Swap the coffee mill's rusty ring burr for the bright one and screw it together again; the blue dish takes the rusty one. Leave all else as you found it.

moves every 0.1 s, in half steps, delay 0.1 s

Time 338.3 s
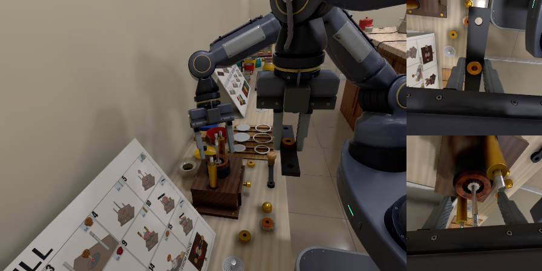C530 R502590375510591460597500523070e569510415 L533561335500600500597500476026e592490283

R501522501501500501476
R501512501
hold
hold
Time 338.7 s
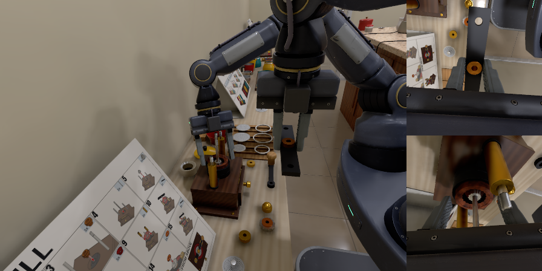C530 R502595375509592461597500523070e567512415 L533561335500600500597500476026e592490283

hold
hold
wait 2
R503484500
R503466500
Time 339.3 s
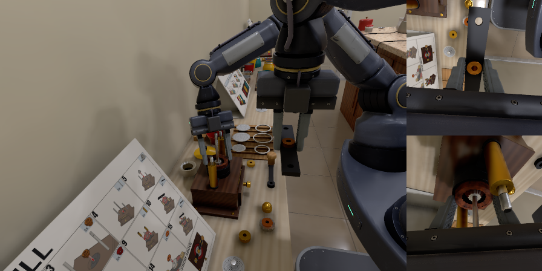C530 R502595375509592461597500523056e567512415 L533561335500600500597500476026e592490283

R503438500
R501416501
R501402501
R503402500
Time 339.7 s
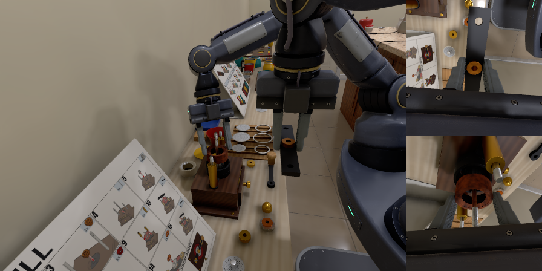C530 R502585375509592461597500523056e570509415 L533561335500600500597500476026e592490283

R503410500
R502422504499504499500
R499444528499524499500
R496470555499544501500
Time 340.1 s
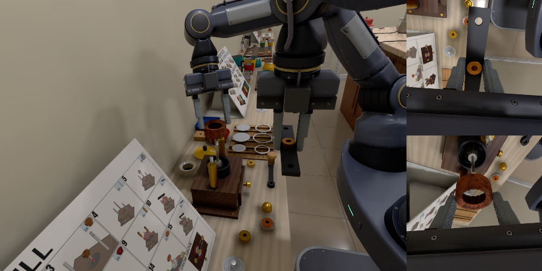C530 R502566375509592461598500522056e574506414 L533561335500600500597500476026e592490283

R494500585499556501500
R492526603500560500500
R492546618500562500500
R492550621500562500500
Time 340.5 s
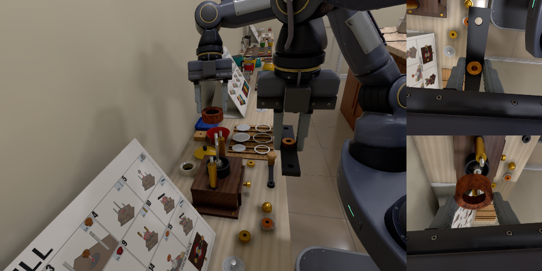C530 R500566391494591460599500485056e582501420 L533561335500600500597500476026e592490283

R491554631500564500500
R491556631501566501500
R493556629503564500500
R494554634501566499500
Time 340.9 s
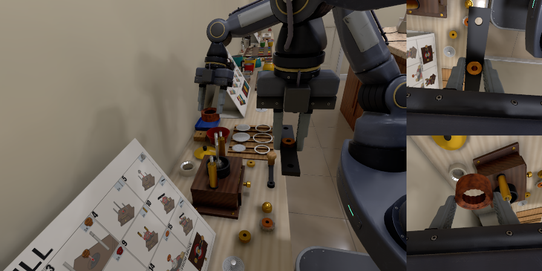C530 R498577416477591466582500443056e586500427 L533561335500600500597500476026e592490283

R494554634500566500500
R494554631501564501500
R495554629501562501500
R496556632500564500500e470530525
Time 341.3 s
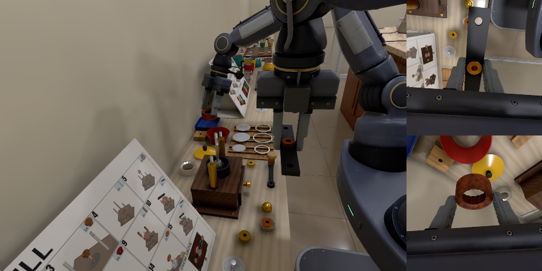C530 R497587441466591478553500415056e585502431 L533561335500600500597500476026e592490283

R495552626500562500500e466534523
R497548618501558501500e463538518
R499540598501548501500e467534513
R499530577501538501500e471532512
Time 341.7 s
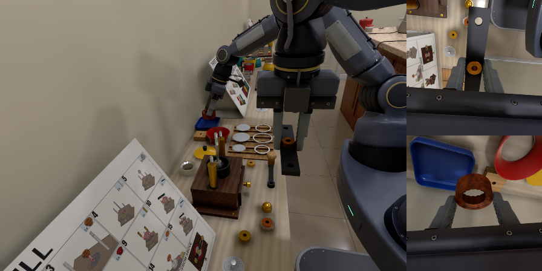C530 R496601471460591498505500400056e578509436 L533561335500600500597500476026e592491283

R498518551500526500500e478522507
R500510530500516500500e483516504 L501498499
R499502513e492508501
Re497504500
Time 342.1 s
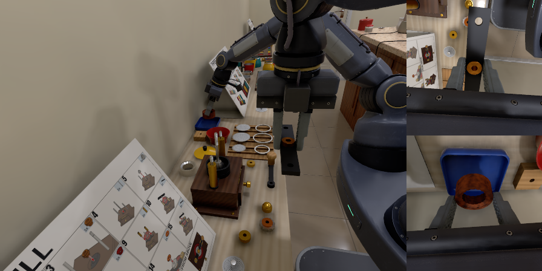C530 R496606482460591506485499401056e574513438 L533561335500600500597500476026e592490283

hold
hold
R501498499500502500500
hold
R502506494
